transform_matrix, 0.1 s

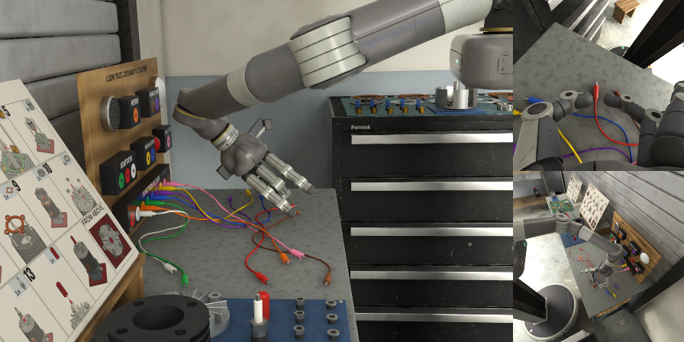R 510 -108 37, -60 -28 -75, -53 84 11, 16, tips 0 -21 158, 30 125 157, 0 19 160, -30 123 159. Base. Camera 275 1131 411, 22 -94 -24, -97 -22 -3
matrix: -0.599 -0.529 -0.601 0.510 -0.466 0.841 -0.277 -0.108 0.652 0.114 -0.750 0.037; gripper: 0.016; thumb: 0.000 -0.021 0.158; index: 0.030 0.125 0.157; middle: 0.000 0.019 0.160; ring: -0.030 0.123 0.159
base: 0.000 0.000 0.000

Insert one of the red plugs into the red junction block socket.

matrix: -0.601 -0.525 -0.603 0.502 -0.461 0.844 -0.274 -0.113 0.653 0.113 -0.749 0.026; ring: -0.030 0.125 0.157
